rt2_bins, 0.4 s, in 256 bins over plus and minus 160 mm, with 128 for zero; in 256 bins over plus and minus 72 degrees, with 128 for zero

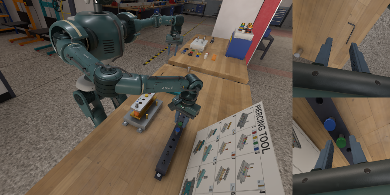R 579 -130 73, 1 -1 -100, -97 25 -1, 32. L 338 347 200, 0 0 -100, -96 -26 0, 35. Base. Camera 626 -613 549, -35 72 -61, 88 47 6

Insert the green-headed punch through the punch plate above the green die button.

0 128 128 128 128 128 129 234 128 128 128 128 128 128 173 128 128 128
